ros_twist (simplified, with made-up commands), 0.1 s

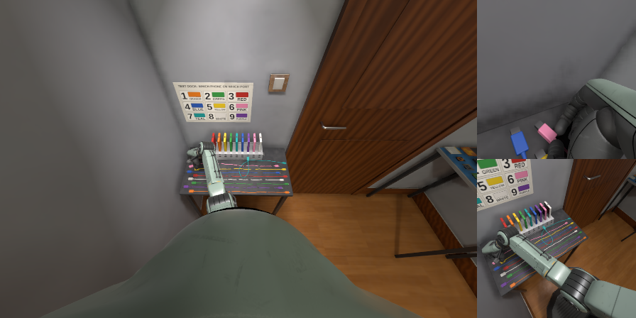R 654 301 778, -20 14 -97, 77 63 -7, 1, tips 22 41 127, 24 70 130, 8 52 86, -13 49 76. Base. Camera 102 1 1644, 58 1 -82, 2 -100 0

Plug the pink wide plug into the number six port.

twist: {linear: {x: -0.003, y: 0.000, z: 0.042}, angular: {x: 0.00, y: 0.00, z: 0.00}}
gripper: {position: 0.000}
thumb: {thumb_x: 0.000, thumb_y: 0.000, thumb_z: 0.000}
index: {index_x: 0.008, index_y: -0.011, index_z: 0.002}
middle: {middle_x: 0.000, middle_y: -0.006, middle_z: -0.015}
ring: {ring_x: 0.000, ring_y: 0.000, ring_z: 0.000}
cmd_vel: {linear: {x: 0.000, y: 0.000}, angular: {z: 0.00}}
